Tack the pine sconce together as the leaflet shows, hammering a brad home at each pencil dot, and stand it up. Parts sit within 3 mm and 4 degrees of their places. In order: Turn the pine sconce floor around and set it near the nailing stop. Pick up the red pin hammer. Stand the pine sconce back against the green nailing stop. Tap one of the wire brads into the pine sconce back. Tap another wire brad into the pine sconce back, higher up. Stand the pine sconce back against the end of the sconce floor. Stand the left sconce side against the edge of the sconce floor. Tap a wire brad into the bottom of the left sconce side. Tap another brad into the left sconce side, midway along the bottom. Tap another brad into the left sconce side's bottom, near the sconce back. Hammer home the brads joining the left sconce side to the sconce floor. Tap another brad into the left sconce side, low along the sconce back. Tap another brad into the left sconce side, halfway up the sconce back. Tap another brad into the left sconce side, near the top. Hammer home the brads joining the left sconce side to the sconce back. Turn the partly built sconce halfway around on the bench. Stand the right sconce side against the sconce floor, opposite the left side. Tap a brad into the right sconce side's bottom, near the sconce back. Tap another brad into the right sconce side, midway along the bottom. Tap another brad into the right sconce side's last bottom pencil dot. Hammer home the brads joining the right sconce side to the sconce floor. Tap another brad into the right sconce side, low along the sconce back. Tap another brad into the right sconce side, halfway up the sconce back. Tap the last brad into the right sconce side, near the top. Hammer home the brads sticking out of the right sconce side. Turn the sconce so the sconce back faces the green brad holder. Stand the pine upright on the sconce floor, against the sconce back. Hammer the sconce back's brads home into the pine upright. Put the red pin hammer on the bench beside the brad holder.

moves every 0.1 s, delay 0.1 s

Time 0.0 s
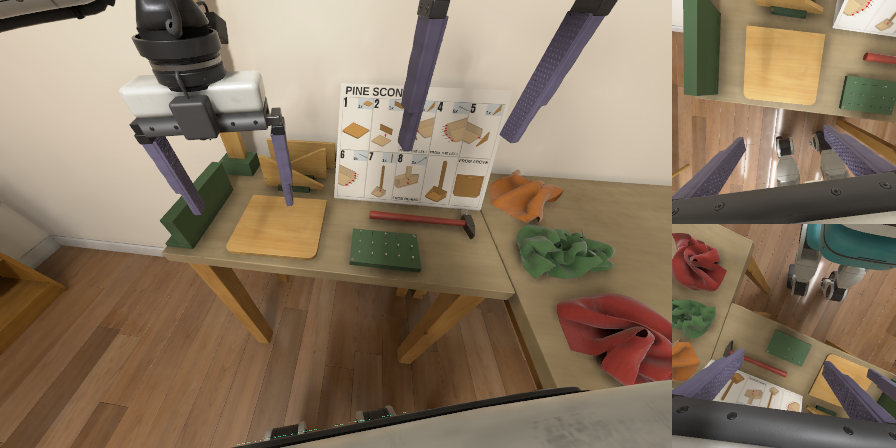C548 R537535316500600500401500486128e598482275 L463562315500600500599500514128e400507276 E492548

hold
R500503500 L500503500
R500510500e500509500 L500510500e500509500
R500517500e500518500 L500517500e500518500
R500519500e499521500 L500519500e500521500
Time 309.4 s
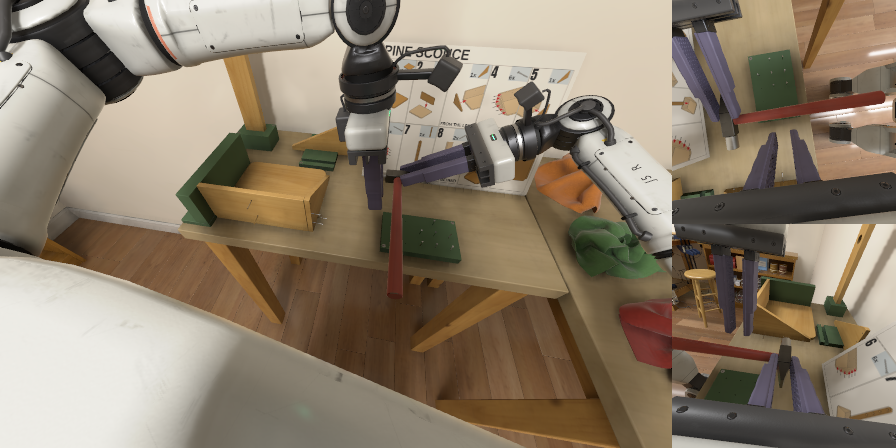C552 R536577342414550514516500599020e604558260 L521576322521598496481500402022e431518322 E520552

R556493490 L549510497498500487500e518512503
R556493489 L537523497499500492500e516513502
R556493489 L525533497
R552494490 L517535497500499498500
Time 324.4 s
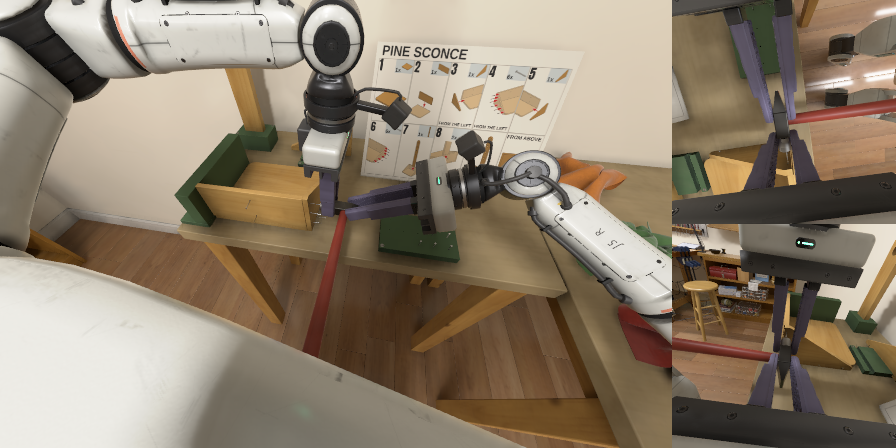C552 R505581322412543517519500598020e606568251 L495583324496600501481500402020e422517320 E520552

R478497500 L496500500
R477497500
R475497500500499504500
R474497500 L495500500
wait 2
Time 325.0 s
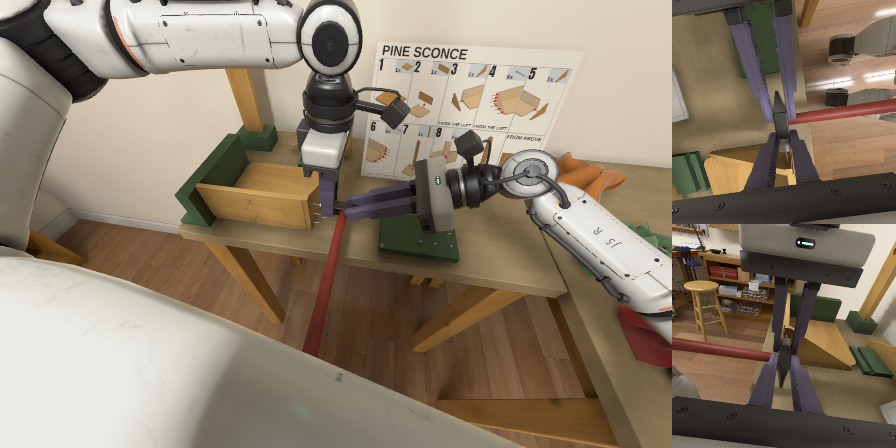C552 R504581322411544516518500598020e605568252 L495583324496600501481500402020e421517320 E520552

hold
hold
hold
hold
hold
hold
L496500500
R475497499
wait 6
L496500500
R475497500
hold
hold
R475497499
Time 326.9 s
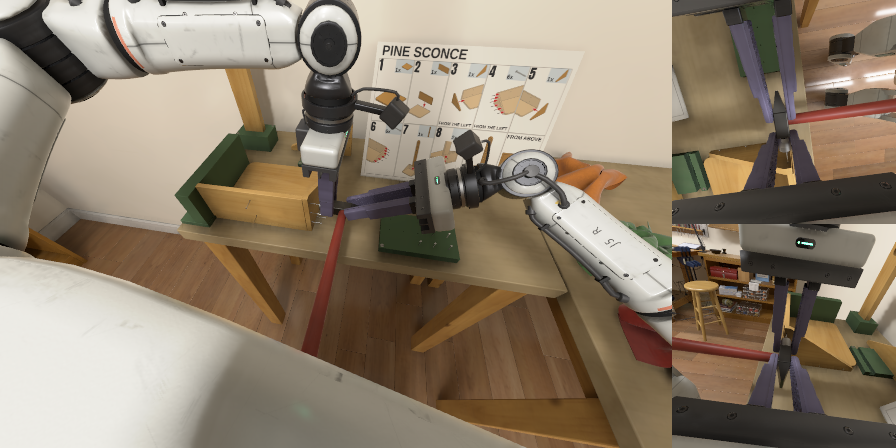C552 R504581322411544516518500598020e605568252 L495583324496600501481500402020e421518320 E520552

hold
hold
hold
hold
hold
L496500500
hold
hold
hold
hold
R475497500
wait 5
R481497499
R487498499500500502500
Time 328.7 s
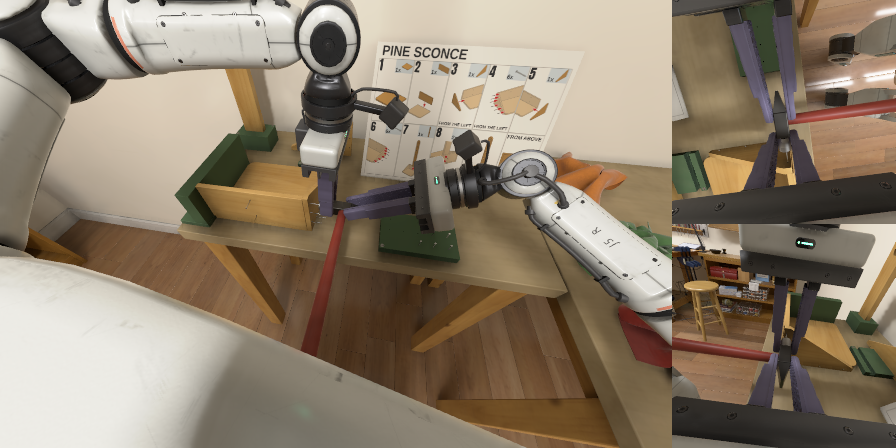C552 R504581322411543516518500598020e605568252 L495583324496600501481500402020e421518320 E520552

R494498499
R499499499499499501500 L496500501500499500515
R503500499499499500500 L496500501
R506500499 L496500501
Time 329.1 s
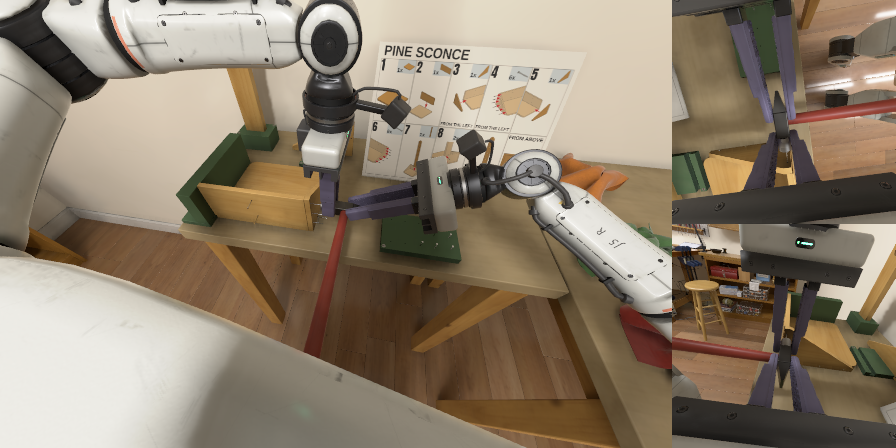C552 R505581322412544516518500598020e607568251 L496583324497600501481500402020e422517320 E520552

R507500498 L497500501500500501500
hold
hold
hold
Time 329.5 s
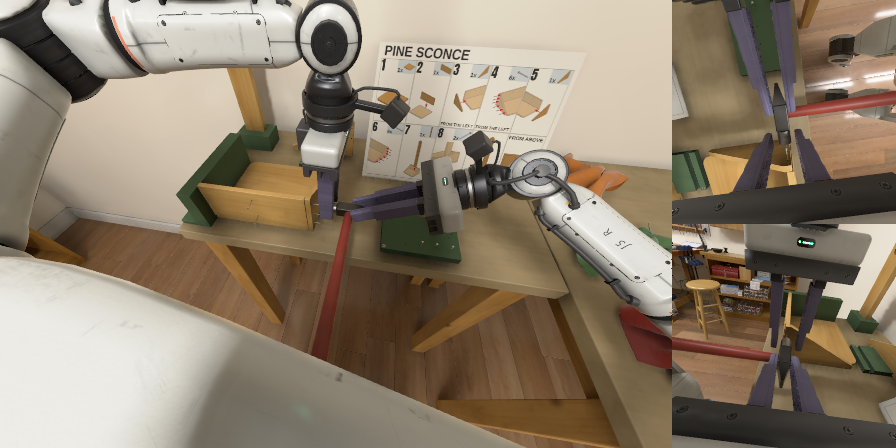C552 R507581322412544516518500598020e608568250 L496583324497600501481500402035e422517320 E520552

L499500500
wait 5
L501500499
hold
L501500500
hold
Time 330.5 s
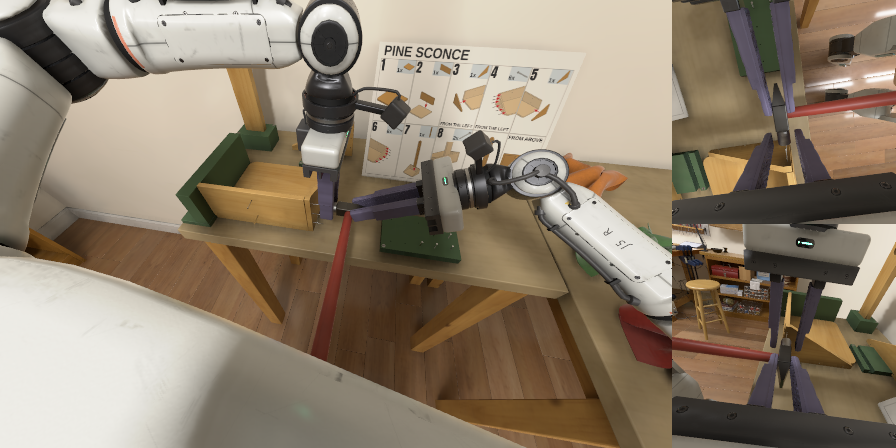C552 R507581322412544516518500598020e608568250 L496583324497600501481500402035e423517320 E520552

hold
R510498498499500497500 L496482500
R520496497498499494500 L489467502500500500497
R527496495498499495500 L473475505500500499500e474492490
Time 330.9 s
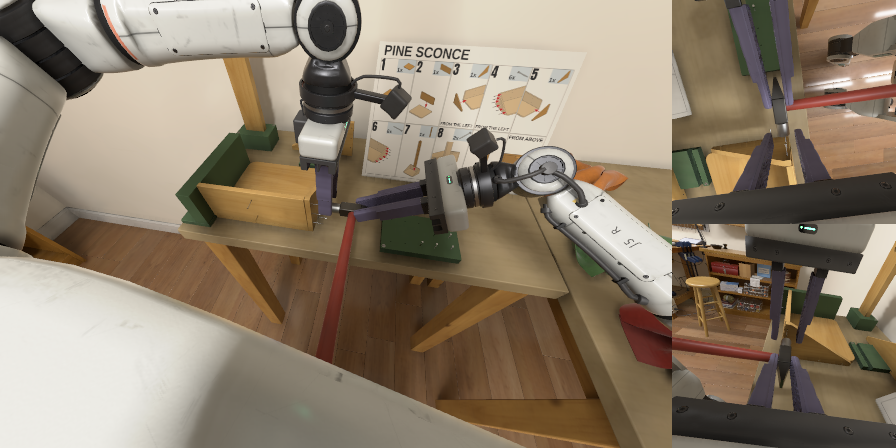C552 R510581321413547516517500598020e609567250 L494578324497600501481500402035e422516319 E520552

R528499495 L457491508499500499496e458500485
R518500496 L448498509499500499500
L448500509500500499500
L456505508500500499500
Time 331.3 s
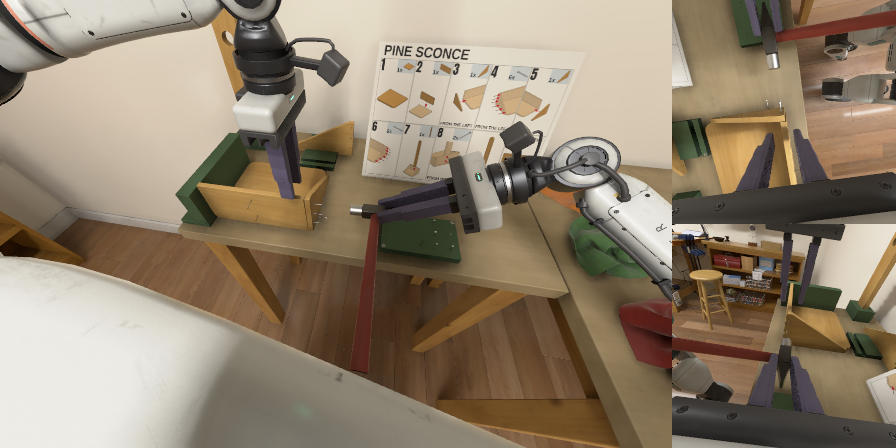C552 R520580319415550514517500599020e613564246 L475573328499600501481500402031e406516313 E520552

L467510507
L482507504
hold
hold
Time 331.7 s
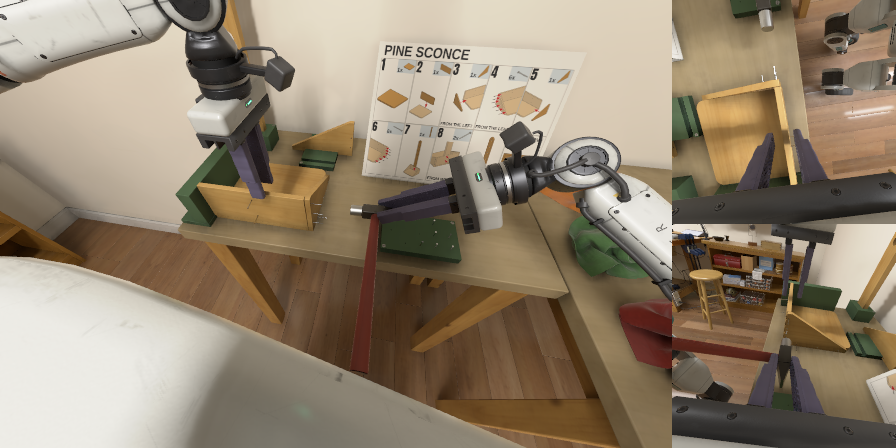C552 R520580319415550514517500599020e613564246 L464576330500600500481500402031e393521306 E520552

hold
L500516500
L500531500
L500536500e496509499
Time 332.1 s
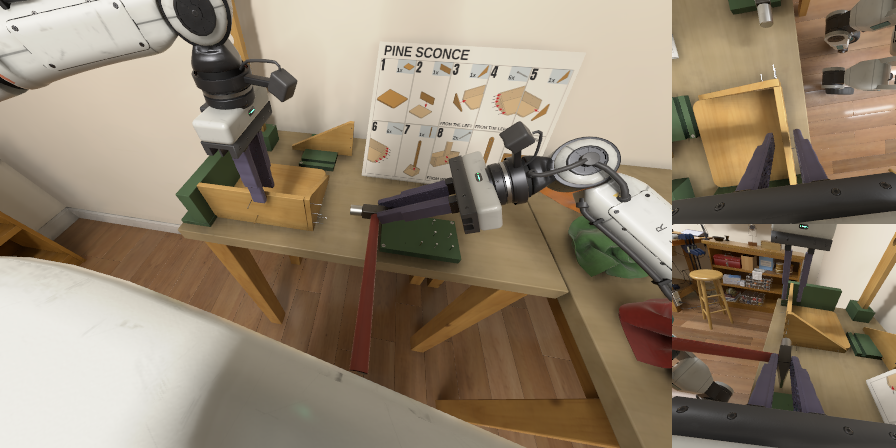C552 R519580319415550514517500599020e613564246 L464581330500600500481500402031e393522306 E520552

L500532500
L500519499
L500506500
hold
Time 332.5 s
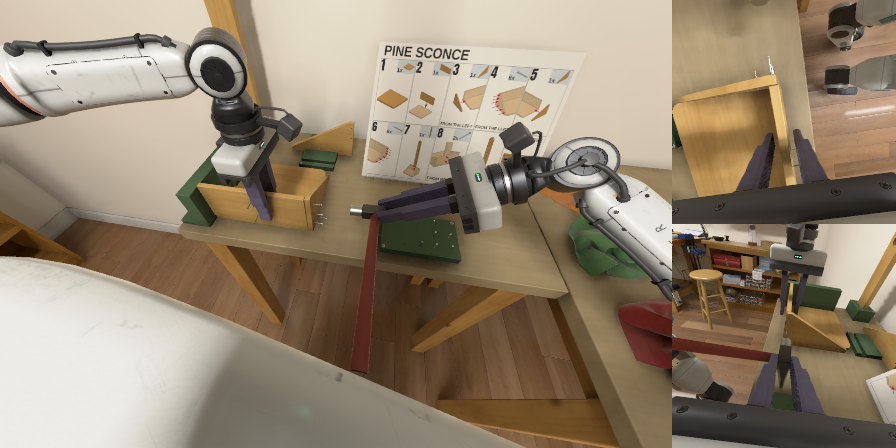C552 R519580319415550514517500599020e613564246 L464592330500600500481500402031e392526306 E520552

L500500500500500500468
hold
hold
hold
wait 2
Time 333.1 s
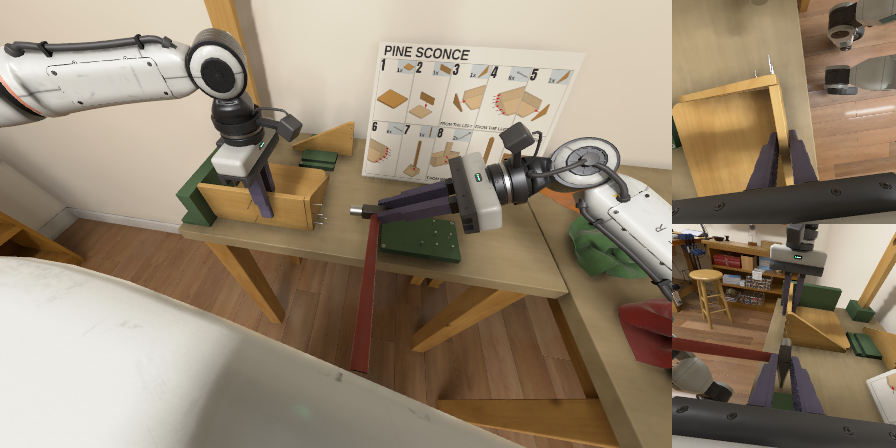C552 R519581319415550514517500599020e613564246 L464592330500600500481500402011e392526306 E520552

hold
hold
R510519501499501501500 L499501500
R519535502 L498501501
R514526501
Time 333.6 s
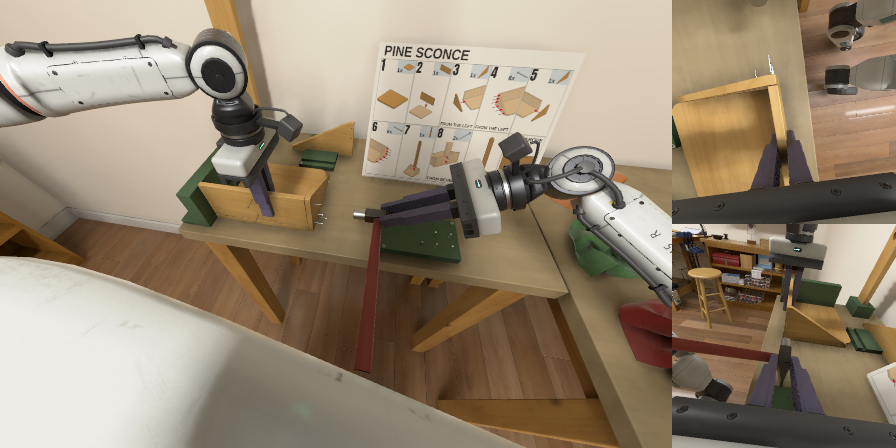C552 R523586320415550515518500598020e613565245 L464592330500600500481500402010e392526306 E520552

R495507502 L498502501
R444495506
R408490508
R458494502
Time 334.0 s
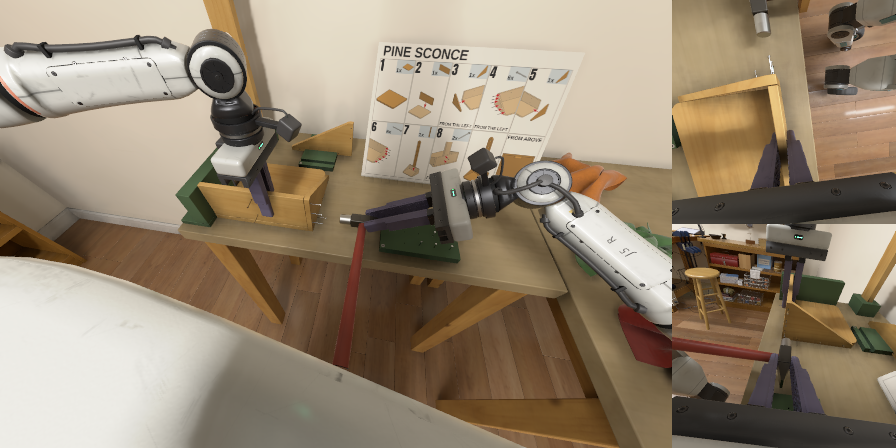C552 R508589322415550515518501598020e609569247 L463592330500600500481500402010e392526306 E520552

R531500496
R554508495
R553505495
R530502497
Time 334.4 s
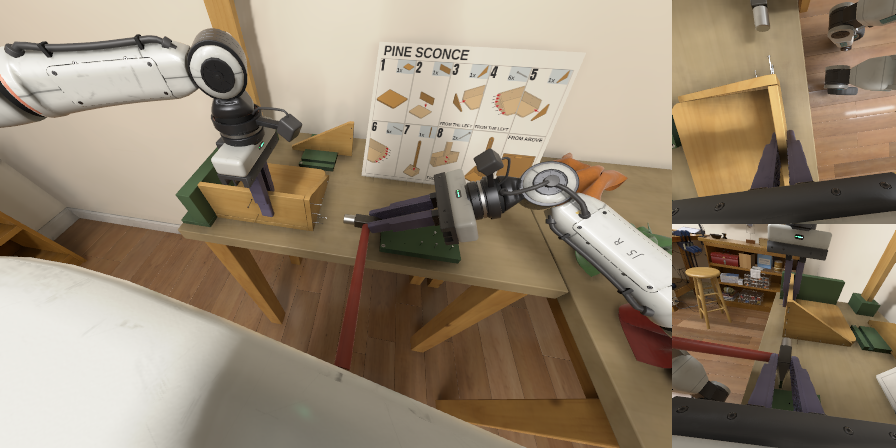C552 R519590321415550515518500598020e610569246 L463592330500600500481500402010e392526306 E520552

R509500499
hold
hold
R443493506499499500500
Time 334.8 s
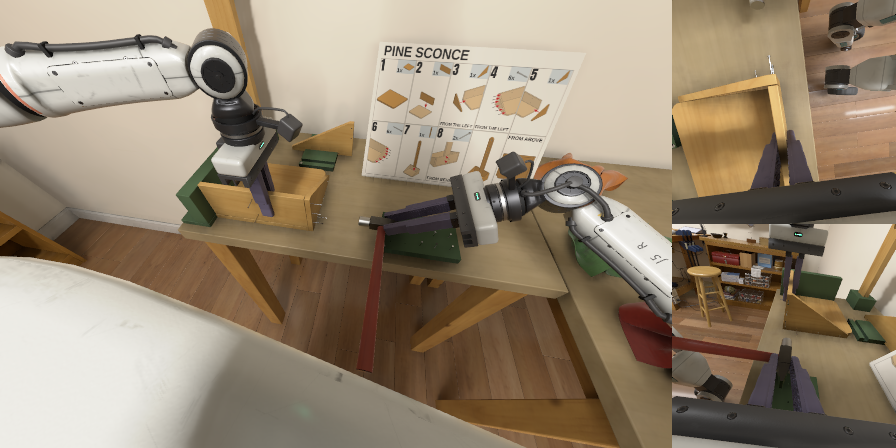C552 R524591320415550515518500598020e613568243 L463592330500600500481500402010e392526306 E520552

R400488510499498500500
R452492503
R530499496
R553508495500500502500
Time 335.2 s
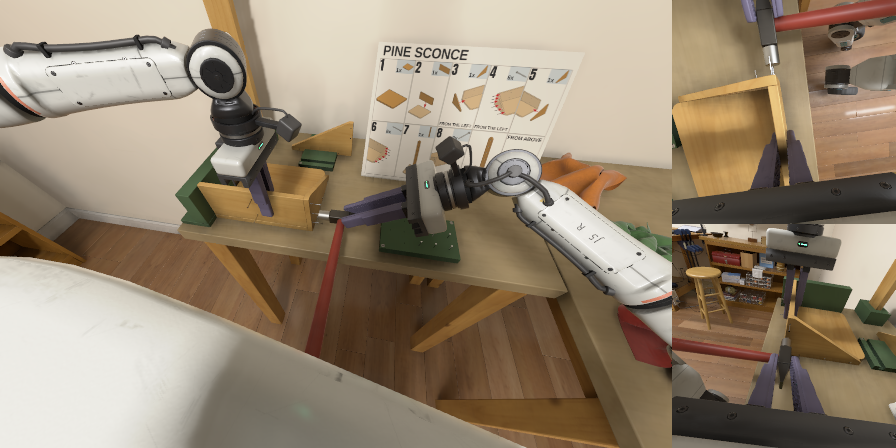C552 R505588322415551514516500599021e605568254 L463592330500600500481500402010e392526306 E520552

R553505496
R530502497
R509500499
hold
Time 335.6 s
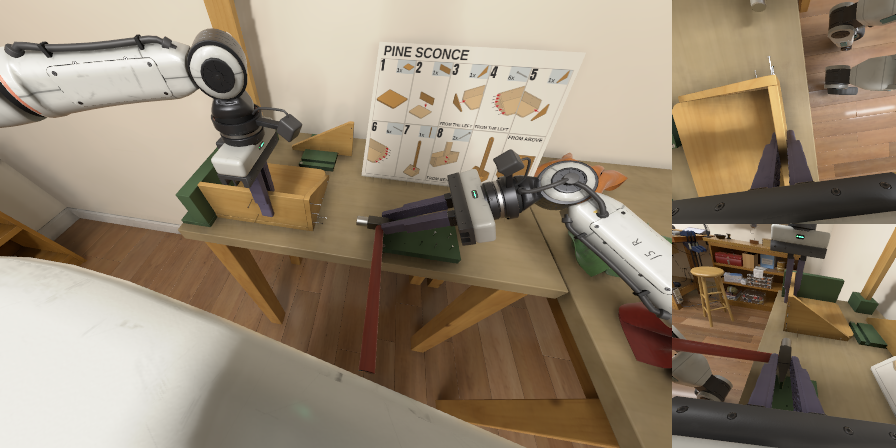C552 R523590320414550514516500599020e612569244 L463592330500600500481500402010e392526306 E520552

hold
R443493506499501500500
R401488510e462497548
R453492503
R529498497
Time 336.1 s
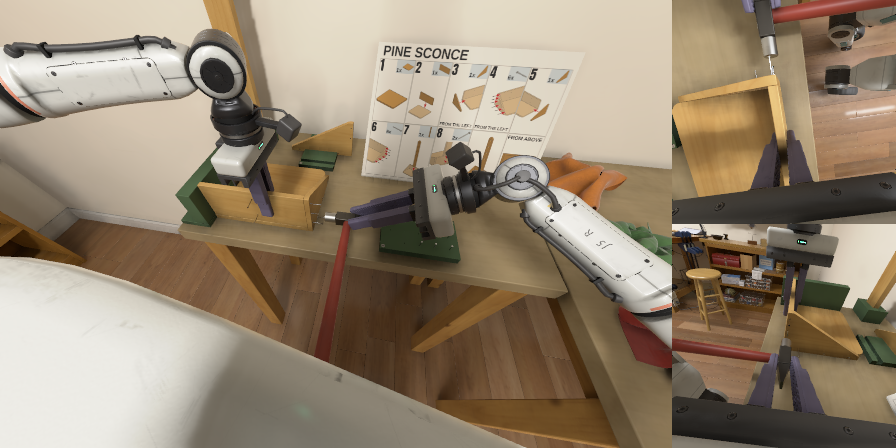C552 R503589322416552514517500599021e604568254 L463592330500600500481500402010e392526306 E520552

R553508496
R554504496
R530502497
R509500499
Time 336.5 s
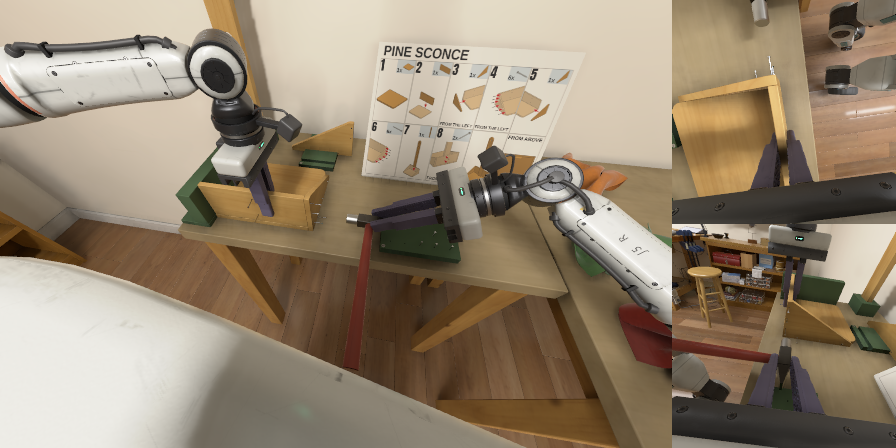C552 R520589321415550514517500599020e611568245 L463592330500600500481500402010e392526306 E520552

hold
hold
R443495506
R401490509
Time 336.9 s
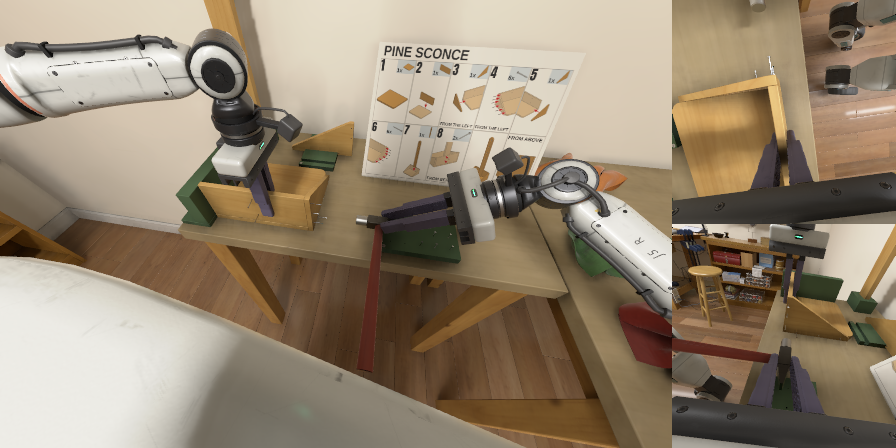C552 R523589321415550515517500599020e612567244 L463592330500600500481500402010e392526306 E520552

R454494502
R531498496
R555508495
R554505496
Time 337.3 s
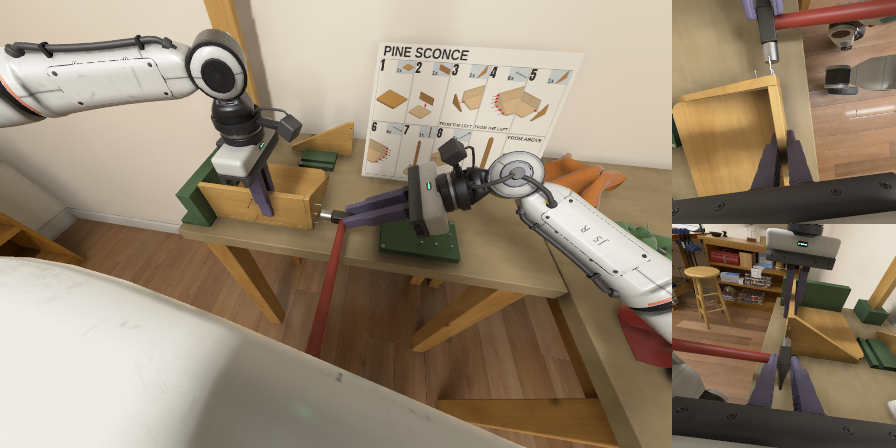C552 R508588322415551514517500599021e607568251 L464592330500600500481500402010e392526306 E520552

R530502497
R509500499
hold
hold
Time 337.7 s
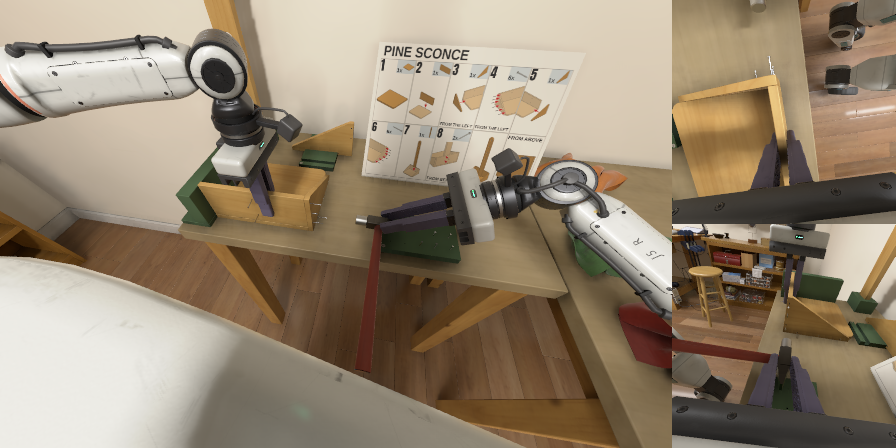C552 R522590321415550515517500599020e612568244 L463592330500600500481500402010e392526306 E520552

R443494506
R400489510
R452493503499499500500
R530499496
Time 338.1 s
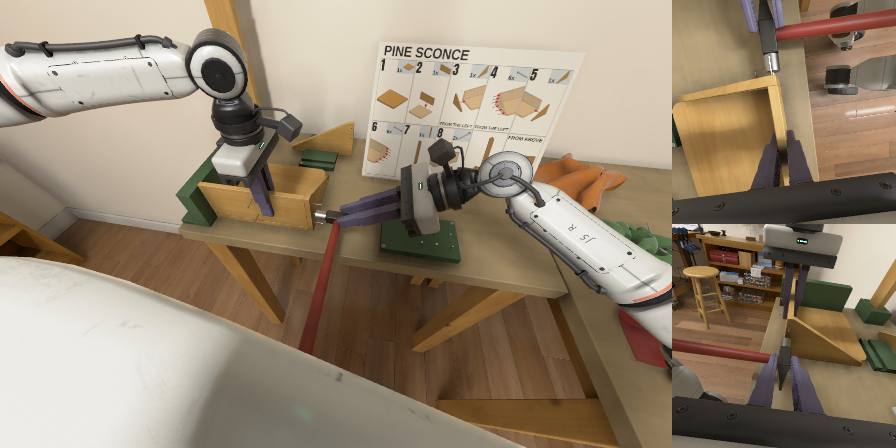C552 R501588323416553514516501599021e603568255 L463592330500600500482500402010e392526306 E520552

R553508495
R553504495
R530502497
R510501499
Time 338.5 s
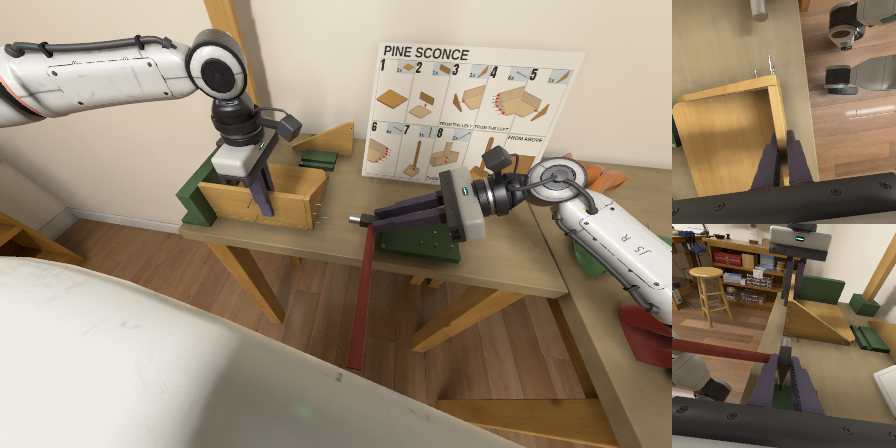C552 R521589321414550514516500599021e611568246 L463592330500600500481500402010e392526306 E520552

hold
hold
R445493506
R403488509
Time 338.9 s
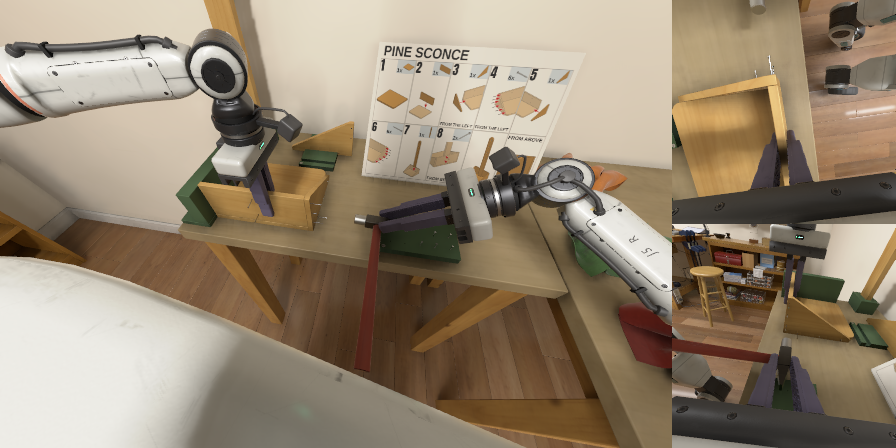C552 R519590322415550514517500599020e611568245 L463592330500600500481500402010e392526306 E520552

R453493503
R529499497500499502500
R552508495
R553505495
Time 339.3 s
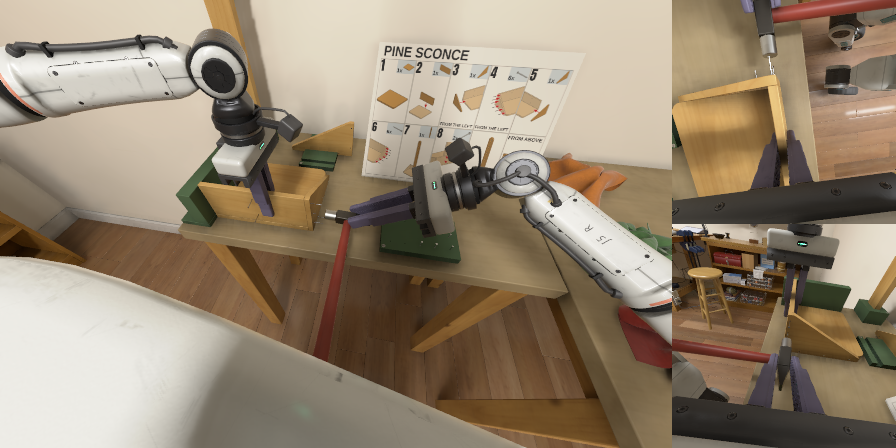C552 R510588322414550513515500599021e606568252 L463592330500600500481500402010e392526306 E520552

R531502497
hold
hold
hold
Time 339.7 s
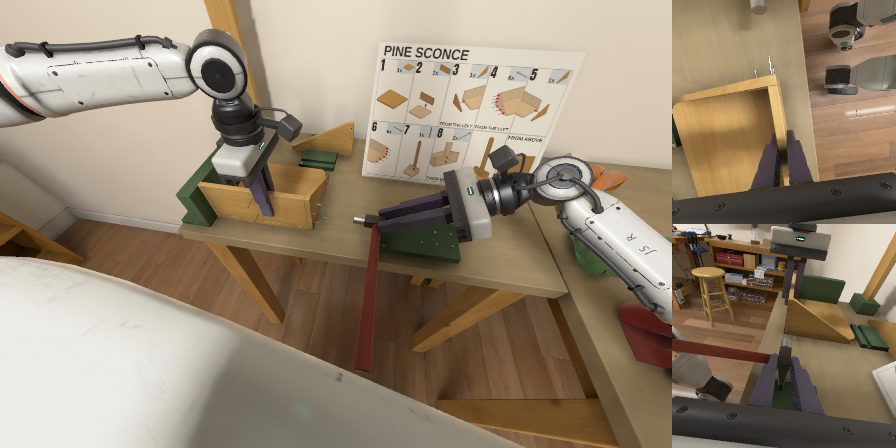C552 R521589321414550513515500599020e611568245 L463592330500600500481500402010e392526306 E520552

hold
hold
R445494506e481498526
R404490509499501500500
R454495502
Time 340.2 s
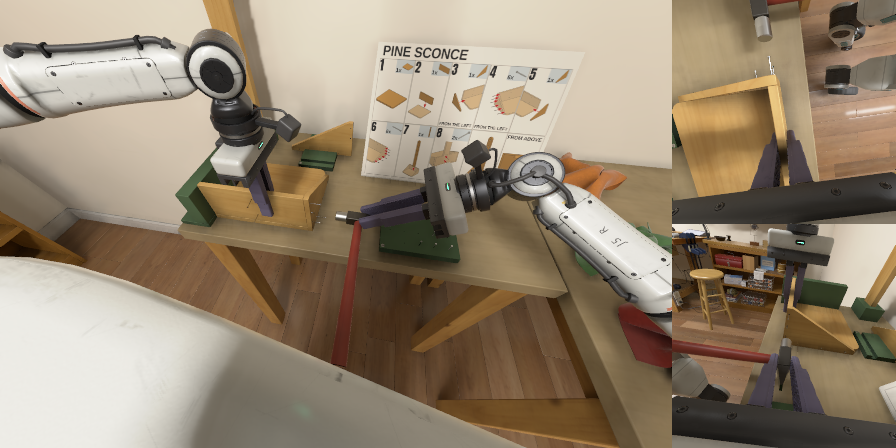C552 R505587322414550513515501599020e607568250 L463592330500600500481500402010e391526306 E520552

R500499500499500500500 L500500500500500500500
hold
hold
hold
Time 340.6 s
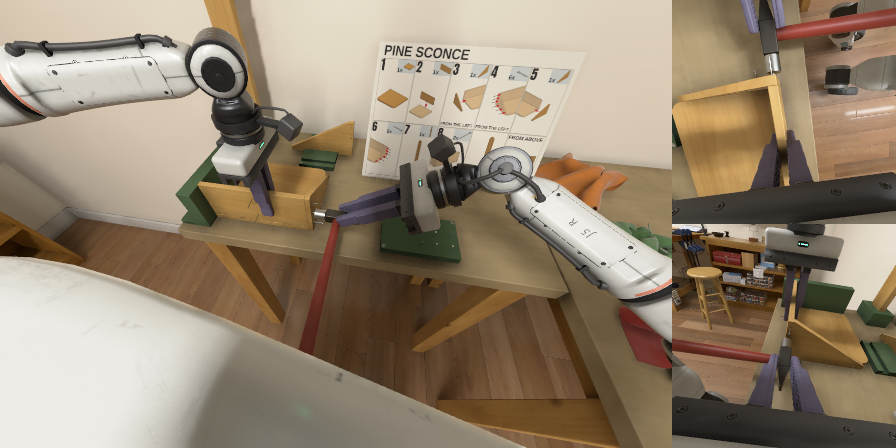C552 R501587323415552513515501599021e603566256 L464592330500600500482500402010e392526306 E520552

R499500500
R500500500
R523502498500500501500 L499500500
R560505496500501502500 L498501499
R562504495500501503500 L497502499
R529501497
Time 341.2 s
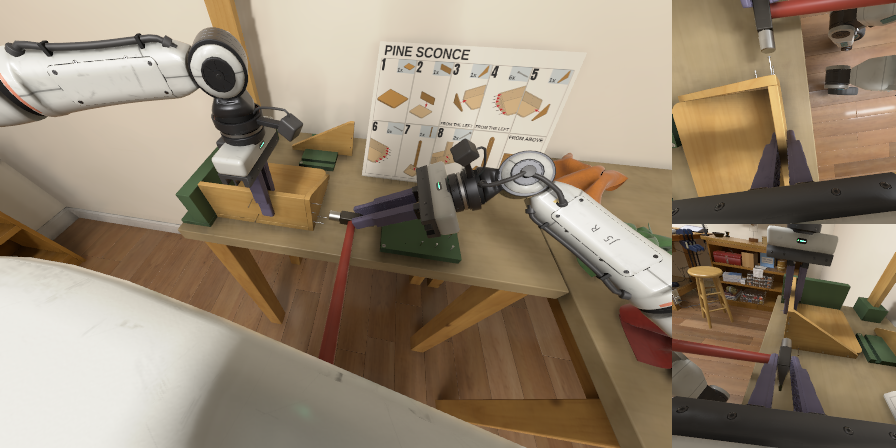C552 R513588322415551514516500599021e609567249 L464592330500600501482500402010e392526306 E520552

R504500499
hold
hold
R466496504
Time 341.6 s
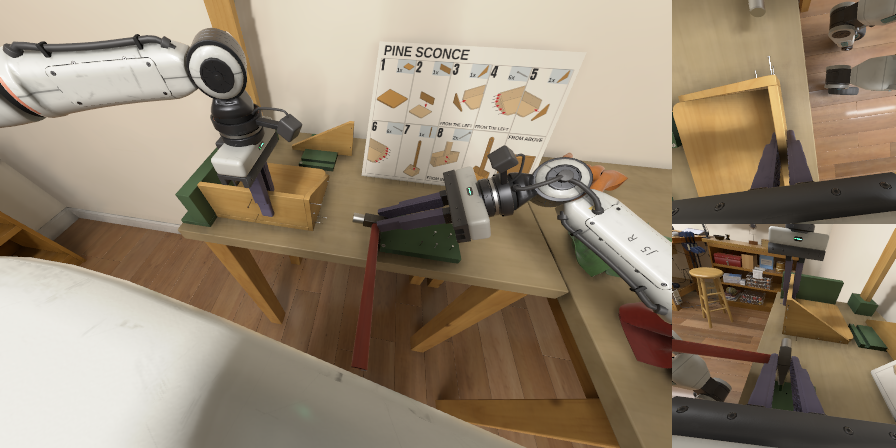C552 R521589321414549514516500599020e612567245 L463592330500600501482501402010e392526306 E520552

R414491509
R431492505
R507499498
R544504495
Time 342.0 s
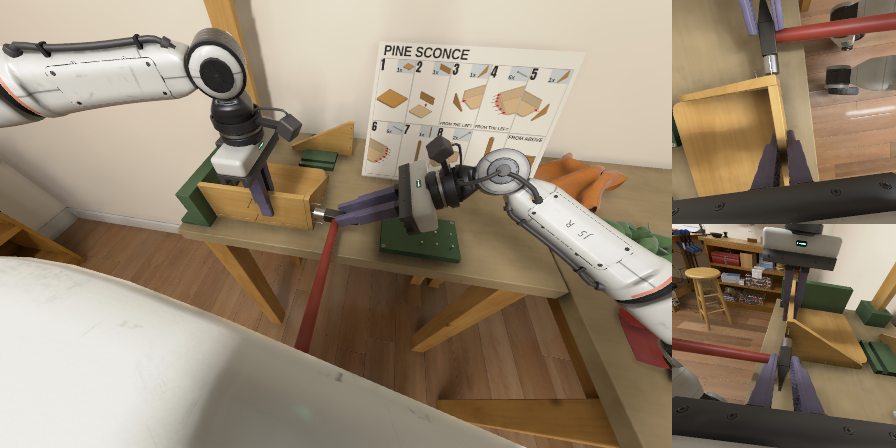C552 R500587323415551514516500599021e603567256 L463592330500600501482501402010e392526306 E520552

R557506495
R540504496
R517502498 L497502499499500500500
hold
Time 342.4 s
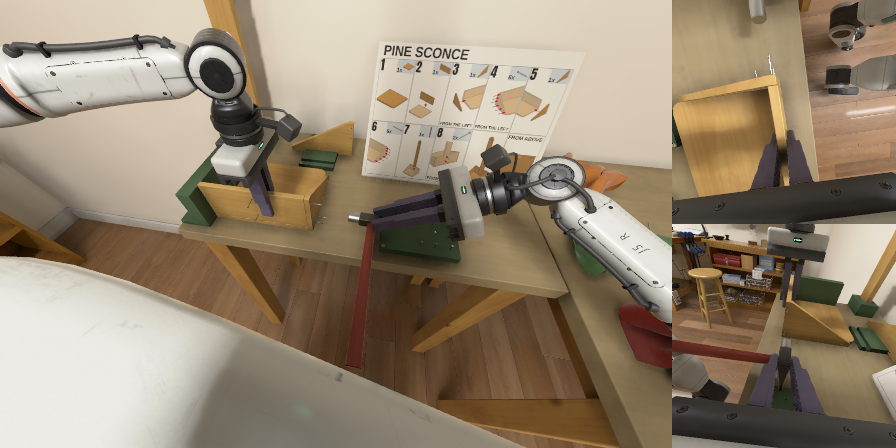C552 R519589322414549514516500599020e611568246 L463592330500600501481501402010e392526306 E520552

hold
R491498501
R446494506
R411490508499501500500
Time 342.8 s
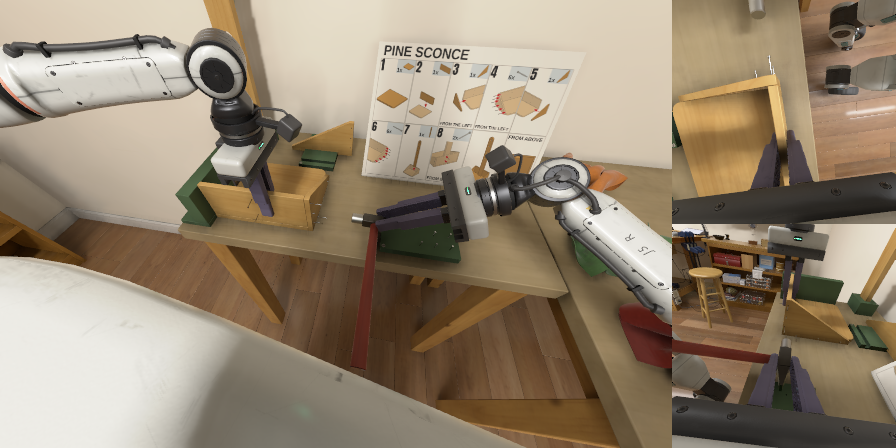C552 R519589321414549514516500599020e611568246 L463592330500600501481501402010e392526306 E520552

R458494502
R530501496
R552508495
R553505496
